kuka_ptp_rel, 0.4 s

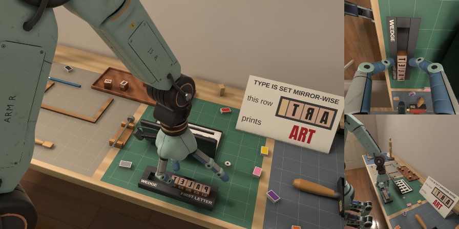R joints 22 7 130 -6 28 3, 318 -166 58, 3 -15 -99, 95 -30 8, 95, tips 0 -27 147, 23 14 147, -98 56 127. Torso joints 146. Base. Camera -178 -365 694, 69 32 -64, 48 -88 7

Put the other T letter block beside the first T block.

PTP_REL {A1 0.09, A2 -0.78, A3 -0.39, A4 0.28, A5 1.16, A6 -0.39}
